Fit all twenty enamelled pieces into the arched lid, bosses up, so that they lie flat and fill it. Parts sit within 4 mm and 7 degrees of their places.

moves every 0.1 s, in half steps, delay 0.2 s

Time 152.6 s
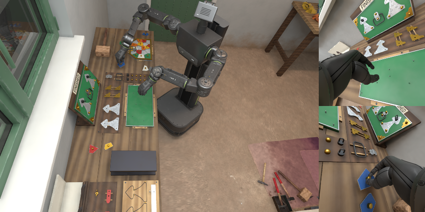C554 R458798573500600501446501416001t513529604i513548605m505537556r492534550l482533545e497732659 L500777476500600500584500554010t513476605i513444605m505464562r492466556l482467550e591730460

R622494632497384499500e593448568
R629494635496378498500m500501500r499501499l500501500
R634496636495374496500
R630496629495378496500
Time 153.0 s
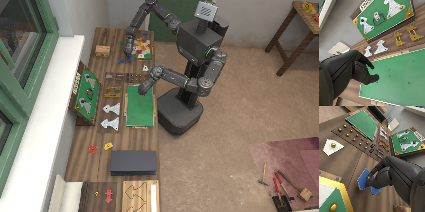C554 R476797593499600503503503400001t513529604i513548605m505537554r492534549l482533544e512722670 L500777476500600500584500554010t513476605i513444605m505464562r492466556l482467550e591730460

R615500615495392496500
R585510586498420497500r500501499l500501499
R558520556500448496500
R532524530501472497500
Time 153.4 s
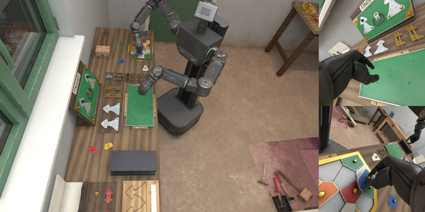C554 R494797611499600500557500418001t513529604i513548605m505538554r491535549l482534544e523719676 L500776477500600500584500554010t513476605i513444605m505464562r492466556l482467550e591730460

R516524514
hold
R504508502
hold
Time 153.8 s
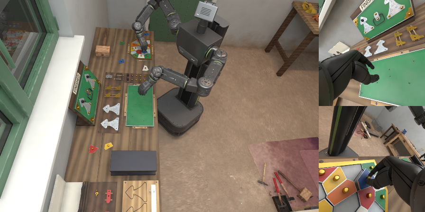C554 R498801615500600500567500426001t513529604i513548605m505538554r491535548l482535544e523719676 L500777476500600500584500554010t513476605i513444605m505464562r492466556l482467550e591730460

hold
hold
R503498501498494497500
R502500499497492495500
R502502499497492495500
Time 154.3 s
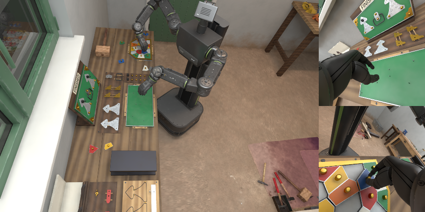C554 R498802615500600500567500426001t513529604i513548605m505538554r491535548l482535544e523719676 L500777476500600500584500554010t513476605i513444605m505464562r492466556l482467550e591730460

R503504501
R503506501
R504506500
R504506500
